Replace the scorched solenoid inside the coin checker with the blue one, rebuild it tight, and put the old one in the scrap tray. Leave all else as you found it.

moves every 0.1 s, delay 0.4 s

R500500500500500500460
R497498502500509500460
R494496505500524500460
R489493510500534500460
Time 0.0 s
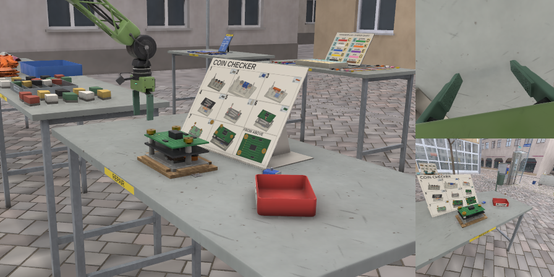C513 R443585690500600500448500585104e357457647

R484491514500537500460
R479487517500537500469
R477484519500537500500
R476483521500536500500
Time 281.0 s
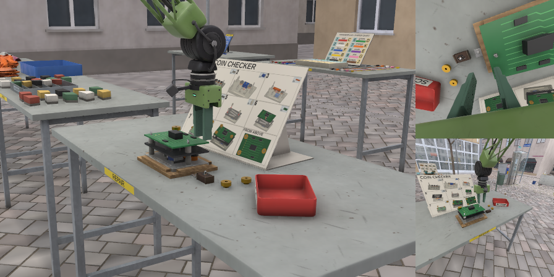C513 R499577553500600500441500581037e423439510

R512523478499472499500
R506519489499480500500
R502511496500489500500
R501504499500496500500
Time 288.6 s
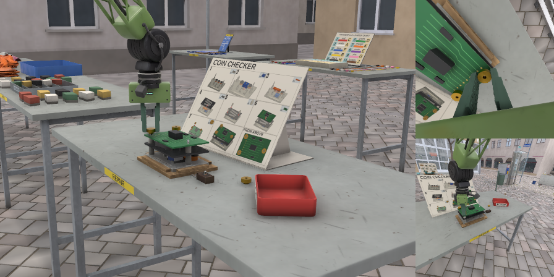C513 R460578586500600500400500508024e400433531

R499501499500542500500
R499501499500542500500
R499501499500542500500
R499501499500542500500
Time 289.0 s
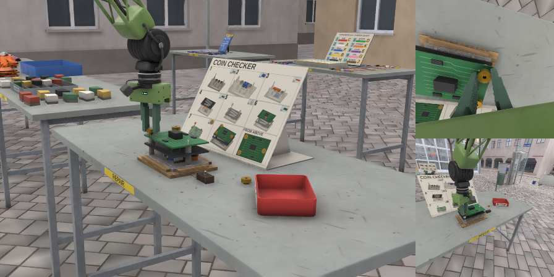C513 R460578586500600500423500564024e400433531

R499501499500542500500
R499501500500542501500
R499501500500542501500
R499501500500542500500
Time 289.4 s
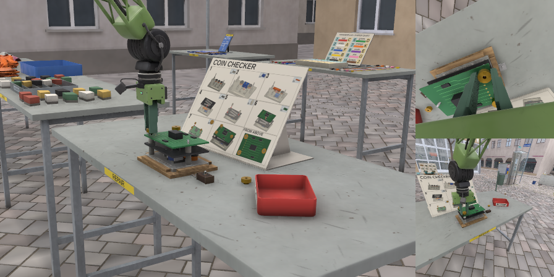C513 R461578586500600500473500596024e400433531

R499501500500542500500
R499501500500542500500
R499501500500542500500
R499501500500542500500
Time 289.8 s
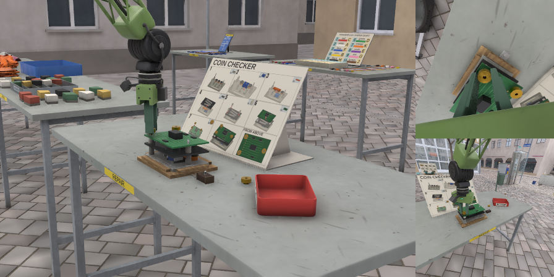C513 R461578586500600500533500594024e400433531

R499501500500542500500
R499501501500541500500
R499501501500541500500
R499501501500542500500
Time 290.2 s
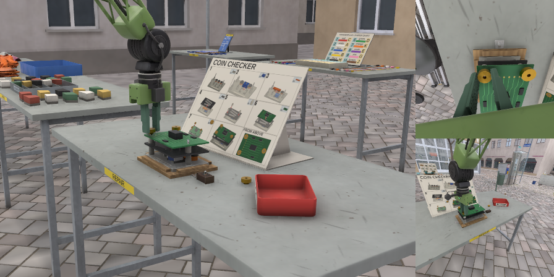C513 R460578586500600500581500558024e400433531

R500501500500542500500
R500501500500542500500
R500501500500542500500
R500501501500539500500
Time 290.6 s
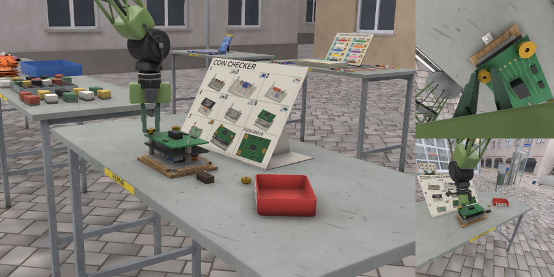C513 R460578586500600500600500502024e400433531

R500501501500525500500
R500501500500510500500
R500501500
hold
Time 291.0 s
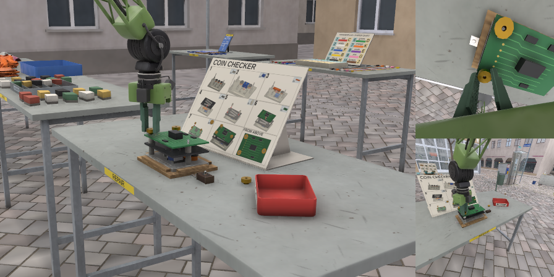C513 R460578586500600500584500446024e400433531

R500501500500497500510
R500501500500483500507
R500501500500468500500
R500500500500461500500
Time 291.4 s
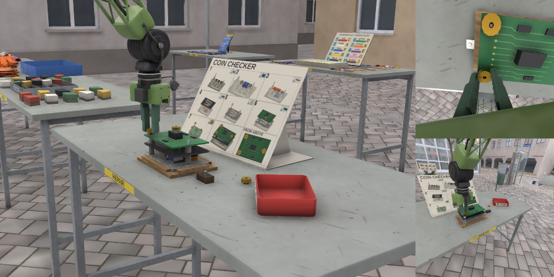C513 R460578586500600500579500439024e400433531

R500500500500459500500
R500500500500459500500
R500500500500459500500
R500499500500459500500
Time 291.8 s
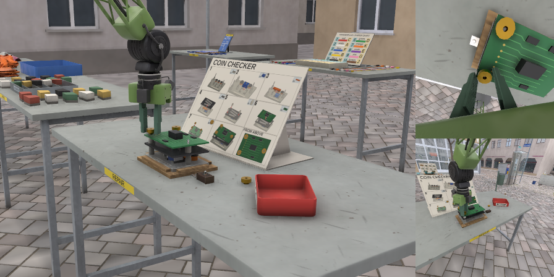C513 R460578586500600500596500473032e400433531

R500500500500459500500
R500500500500459500500
R500500500500458500500
R500500500500458500500
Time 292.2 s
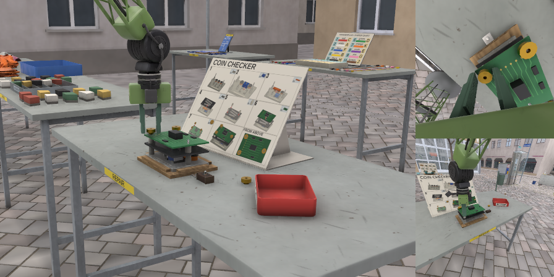C513 R460578586500600500594500533032e400433531

R500500500500459500500
R500500500500459500500
R500500500500459500500
R500500500500459500500
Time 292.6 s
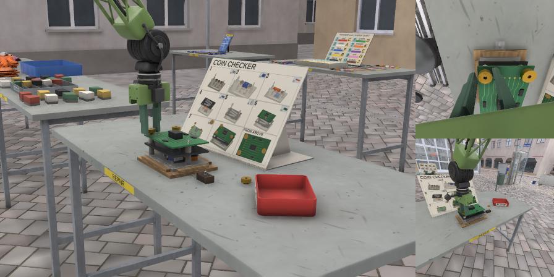C513 R460578586500600500558500581032e400433531

R500500500500459500500
R500500500500459500500
R500500500500459500500
R500500500500459500500
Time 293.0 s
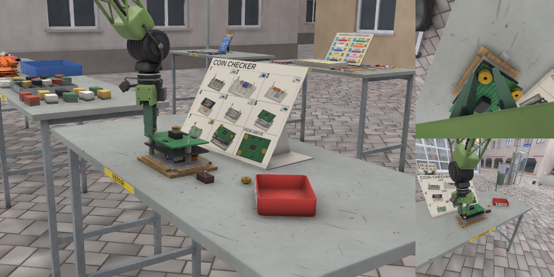C513 R460578586500600500501500600032e400433531

R500500500500459500500
R501500500500459500500
R501500500500459500500
R500500500500458500500
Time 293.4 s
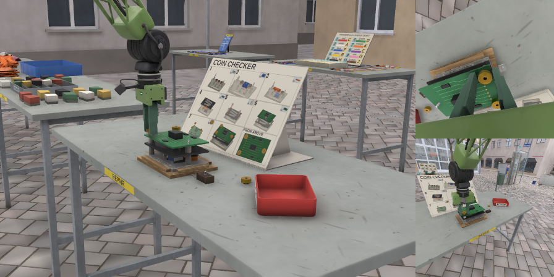C513 R460578586500600500444500583032e400433531

R499500500500458500500
R500499500500459500500
R500500500500459500500
R500500500500459500500
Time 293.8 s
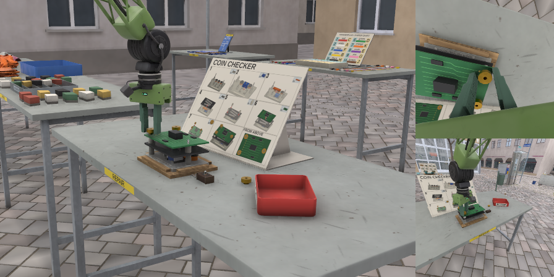C513 R460578586500600500407500536032e400433531

R500500500500459500500
R500500500500459500500
R500500500500459500500
R500500500500459500500
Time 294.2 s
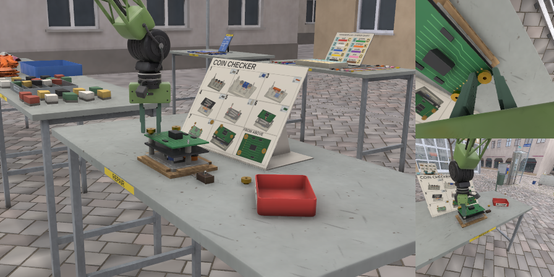C513 R460578586500600500403500476032e400433531

R500500500500458500500
R500500500500458500500
R500500500500459500500
R500500500500459499500
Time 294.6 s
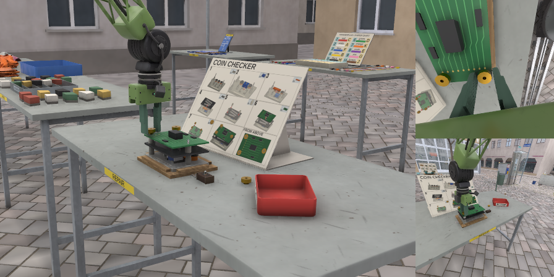C513 R460578586500600500434500425032e400433531

R500500500500459500500
R500499500500459500500
R500500500500459500500
R499500500500462500500
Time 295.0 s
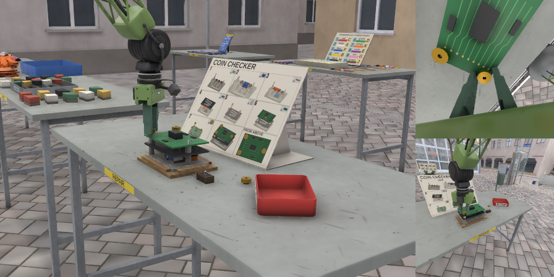C513 R460578586500600500489500401032e400433531

R500500500500476500500
R500500500500491500500
hold
R500500500
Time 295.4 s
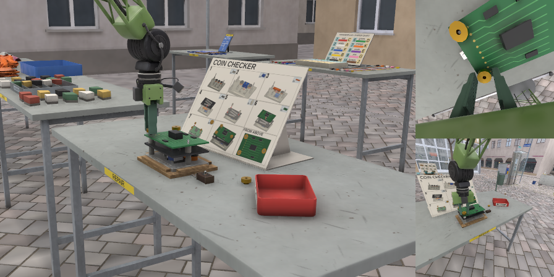C513 R460578586500600500546500411032e400433531

R500500500500503500481
R500500500500517500500
R500500500500532500500
R500500500500540500500
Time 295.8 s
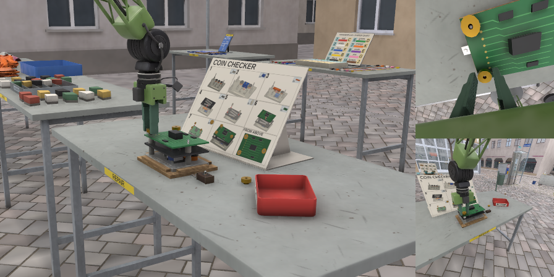C513 R460578586500600500553500415032e400433531

R500500500500541500500
R500500500500541500500
R501500499500541500500
R501500499500541500500
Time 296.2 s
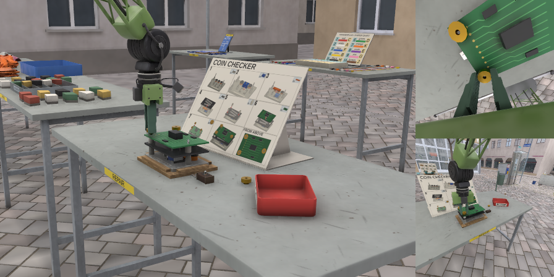C513 R460578586500600500517500401023e400433531

R500500499500542500500
R500500500500542500500
R500500500500541500500
R500500500500541500500
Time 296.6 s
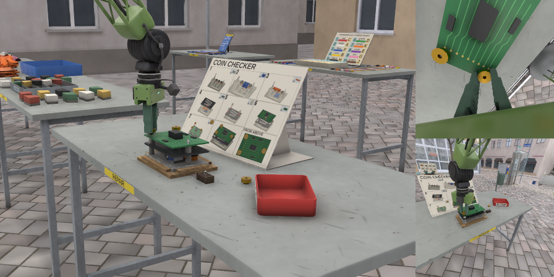C513 R460578586500600500458500409023e400433531

R500500499500541500500
R500500499500541500500
R500500499500541500500
R500500499500542500500
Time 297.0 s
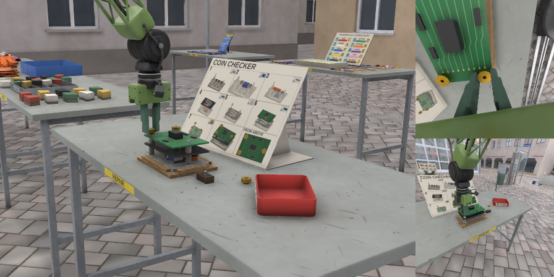C513 R460578586500600500413500450023e400433531

R500500499500542500500
R500500499500541500500
R499500499500541500500
R499500499500541500500
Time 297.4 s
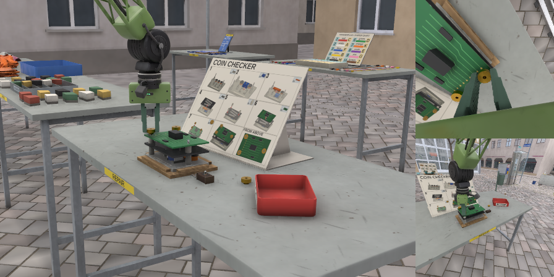C513 R460578586500600500400500509023e400433531

R499500499500541500500
R499500499500541501500
R499500499500541501500
R499500499499542500500
